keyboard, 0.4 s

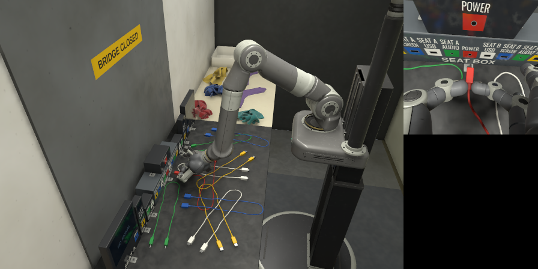R -133 993 1092, -70 68 21, 25 -4 97, 5, tips 0 -17 159, 30 94 176, 0 11 160, -30 95 176. Camera 1047, -2 58 82, 100 3 0

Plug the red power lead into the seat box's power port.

> a3 f2 x5 thumb 0 -6 6 index 0 -5 2 middle 0 9 10 ring 0 -5 2
